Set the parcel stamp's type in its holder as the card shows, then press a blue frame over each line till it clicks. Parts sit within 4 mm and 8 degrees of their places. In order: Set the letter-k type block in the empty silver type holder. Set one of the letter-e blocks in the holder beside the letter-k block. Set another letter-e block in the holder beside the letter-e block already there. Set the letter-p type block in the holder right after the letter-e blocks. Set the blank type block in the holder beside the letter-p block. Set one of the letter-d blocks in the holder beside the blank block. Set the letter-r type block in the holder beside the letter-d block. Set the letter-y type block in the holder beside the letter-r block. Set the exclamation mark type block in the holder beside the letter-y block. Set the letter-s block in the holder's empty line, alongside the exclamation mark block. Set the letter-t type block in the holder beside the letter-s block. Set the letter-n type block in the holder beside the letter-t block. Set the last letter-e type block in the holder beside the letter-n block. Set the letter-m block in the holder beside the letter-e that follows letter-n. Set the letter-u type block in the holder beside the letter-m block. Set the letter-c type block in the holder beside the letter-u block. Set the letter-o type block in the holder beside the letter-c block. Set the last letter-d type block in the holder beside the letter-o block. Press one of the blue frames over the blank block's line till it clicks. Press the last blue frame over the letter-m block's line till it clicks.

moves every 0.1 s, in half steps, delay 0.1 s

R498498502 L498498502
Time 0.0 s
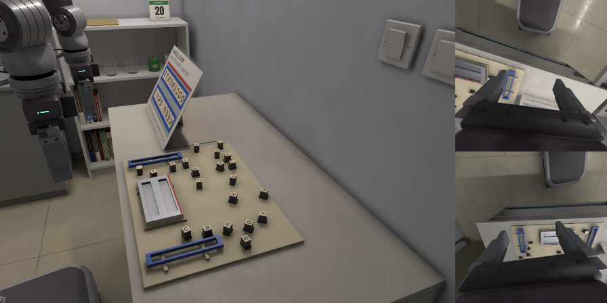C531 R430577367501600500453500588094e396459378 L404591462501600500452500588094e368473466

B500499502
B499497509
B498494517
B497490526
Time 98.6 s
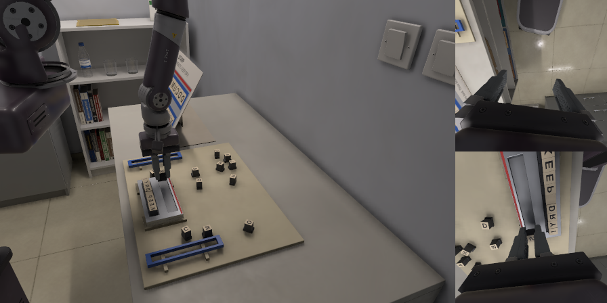C531 R460627428499600500406499466017e470501435 L363591467500600501400500491094e345473435

hold
hold
R500500500500498500500
R500504502
R500506502
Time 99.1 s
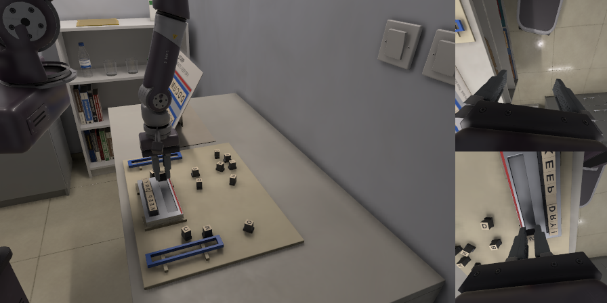C531 R460627428499600500406499465017e470501435 L363591467500600501400500491094e345473435

R498506500
R498508500
R498508500
R498508498
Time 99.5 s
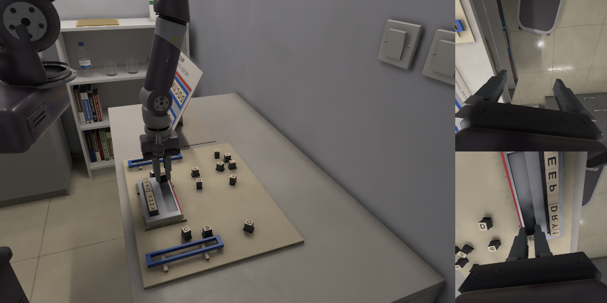C531 R460629429499600500406499465017e470503436 L363591467500600501400500491094e345473435

R500510498
R498508498
R498498498
hold
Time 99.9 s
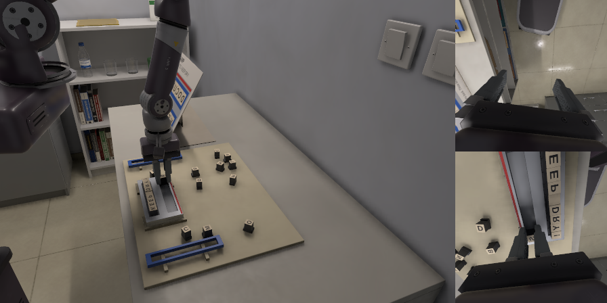C531 R460631429500600500406500465017e471505436 L363591467500600501400500491094e345474435

hold
R498498500
hold
hold
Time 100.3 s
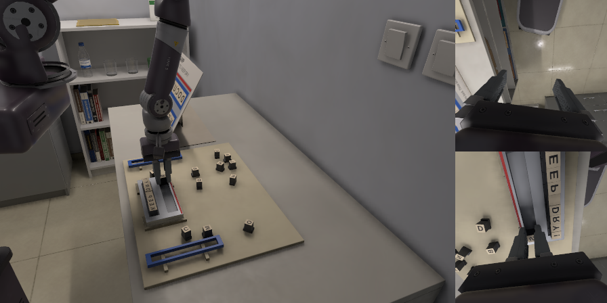C531 R460631429499600500406499465017e471505436 L363591467500600501400500491094e345474435

hold
R497498504
R497498508
hold
R498498502
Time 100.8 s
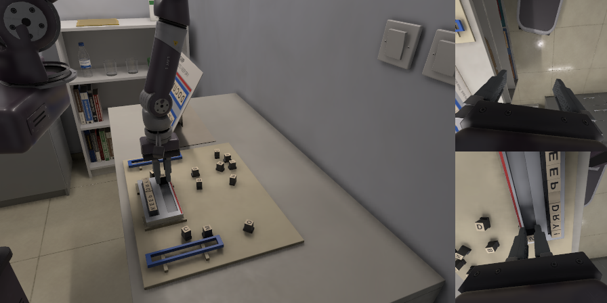C531 R459631430499600499406499465017e470505437 L363591467500600501400500491094e345473435

hold
hold
R498498500500500500500
hold
hold
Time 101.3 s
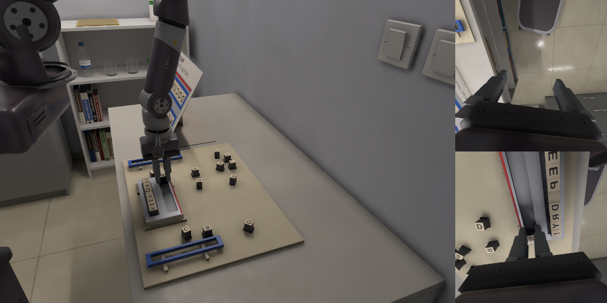C531 R459630430500600499406499465017e470505438 L363591467500600501400500491094e345473435

hold
R498498500502498498510
R498498502502498498508
R498492502502500500500
